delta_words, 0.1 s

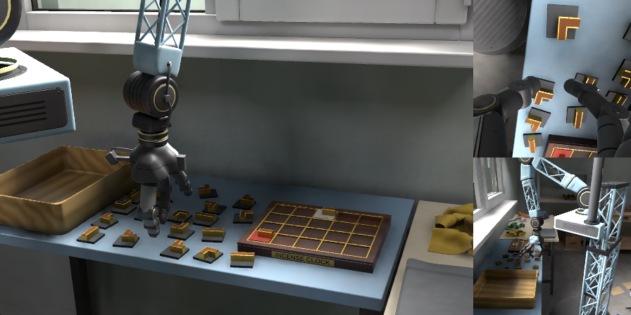R -185 557 1216, -3 100 5, 21 -5 98, 32, tips 0 -29 176, 30 125 157, 0 27 178, -30 125 157. Camera 624, -1 33 94, 100 3 0

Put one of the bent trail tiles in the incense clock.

R right 6 near 3 tipaway 1 ccw 18 tipright 1 close 1t500500500i500500500m500500500r500500500
